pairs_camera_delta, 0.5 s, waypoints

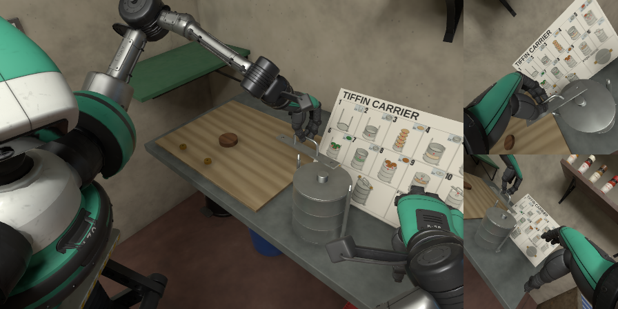R 264 128 498, 24 50 83, 30 -85 43, 96, tips 15 -12 123, 21 106 124, 4 106 125, -13 107 122, -28 104 102. L 177 -46 767, 16 75 64, -79 49 -36, 3, tips 15 -37 124, 24 -56 125, 6 -55 125, -10 -42 56, -22 -41 51. Base. Camera 706, -10 -79 -60

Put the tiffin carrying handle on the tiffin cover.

R: position x=+0 y=+0 z=+0 rotation rx=+0.0 ry=-0.1 rz=+0.0 thumb thumb_x=+0 thumb_y=+0 thumb_z=+0 index index_x=+0 index_y=+0 index_z=+0 ring ring_x=+0 ring_y=+0 ring_z=+0 | L: position x=+32 y=+29 z=-40 rotation rx=-0.3 ry=+0.5 rz=-0.2 grip=-3 thumb thumb_x=+1 thumb_y=-11 thumb_z=-4 index index_x=-1 index_y=+4 index_z=-1 middle middle_x=-1 middle_y=+7 middle_z=-3 ring ring_x=+0 ring_y=+0 ring_z=+0 little little_x=+0 little_y=+0 little_z=+0
